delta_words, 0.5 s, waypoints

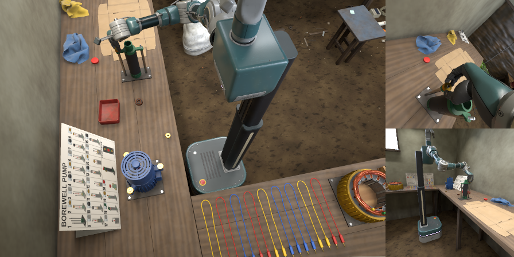R -346 1008 917, 0 100 0, -53 0 85, 16, tips 13 31 124, 24 62 125, 6 62 124, -10 43 56, -22 42 51. Base. Camera 2036, 2 90 43, 100 -3 0

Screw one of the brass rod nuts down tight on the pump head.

R left 4 cw 8 close 15t514532486i497484494m500491496r500500500l501500500
